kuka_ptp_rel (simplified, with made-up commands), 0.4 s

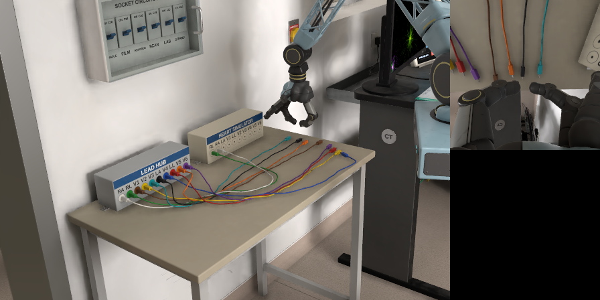R joints 56 47 20 103 -34 32 13, 563 -467 70, 2 -9 -100, 89 -45 6, 16, tips 0 -21 158, 30 124 157, 0 18 160, -30 125 157. Torso joints 570. Base. Camera 260 1490 799, 27 -88 -38, -96 -27 -6

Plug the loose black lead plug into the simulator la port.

PTP_REL {A1 -2.27, A2 1.79, A3 -1.46, A4 1.45, A5 -2.50, A6 -4.47, A7 3.48}
GRIP(19.4)
SET_thumb({thumb_x 0.0, thumb_y -1.8, thumb_z 0.2})
SET_middle({middle_x 0.0, middle_y 1.2, middle_z 0.0})
SET_torso({t1 1.1})
